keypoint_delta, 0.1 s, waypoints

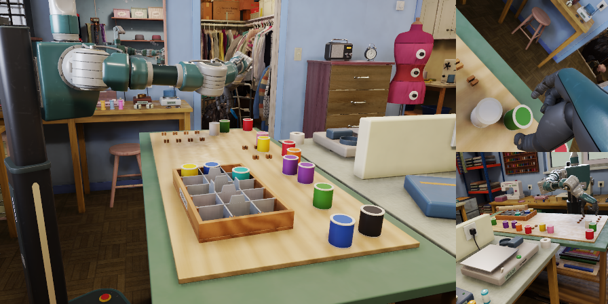R -16 250 1476, -1 100 -1, -52 0 85, 40, tips 15 9 124, 14 84 125, 6 43 74, -10 40 66, -21 39 59. Base. Camera 369, 0 29 96, 100 -1 0

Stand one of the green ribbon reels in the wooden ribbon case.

R503511517502501498499500507t500500500i500500500m500500499r500500500l500500500 B500500499
